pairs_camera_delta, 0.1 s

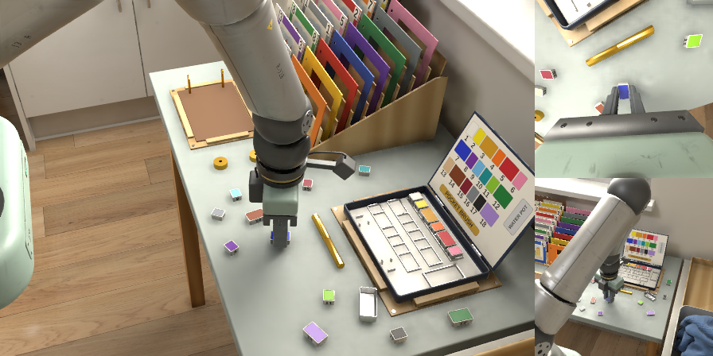R 20 83 958, 0 74 67, -4 67 -74, 18. Base. Camera 726, 0 -74 -67

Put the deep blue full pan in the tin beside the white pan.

position x=+4 y=-15 z=-12 rotation rx=+0.0 ry=+3.3 rz=+3.0 grip=-2 | base forward=+0 left=+0 turn_left=+0.0
